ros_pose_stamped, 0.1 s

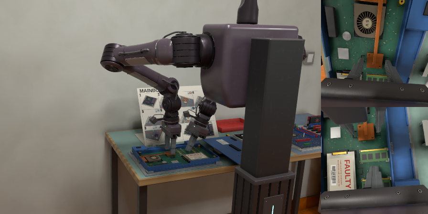R 350 48 28, 0 43 -90, 100 0 0, 0. L 337 148 43, 0 0 -100, 100 0 0, 50. Base. Camera -906 702 570, 90 -36 -24, -37 -93 2
right_pose: {position: {x: 0.3503, y: 0.0483, z: 0.0281}, orientation: {x: -0.692, y: -0.688, z: -0.155, w: 0.155}}
right_gripper: {position: 0.0000}
left_pose: {position: {x: 0.3368, y: 0.1480, z: 0.0430}, orientation: {x: -0.708, y: -0.706, z: -0.001, w: 0.001}}
left_gripper: {position: 0.0499}
base: {forward: 0.0000, left: 0.0000, turn_left: 0.000}

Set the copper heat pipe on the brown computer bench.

right_pose: {position: {x: 0.3507, y: 0.0475, z: 0.0209}, orientation: {x: -0.692, y: -0.688, z: -0.153, w: 0.153}}
left_pose: {position: {x: 0.3377, y: 0.1481, z: 0.0314}, orientation: {x: -0.707, y: -0.707, z: -0.001, w: 0.000}}
base: {forward: 0.0001, left: 0.0000, turn_left: 0.000}
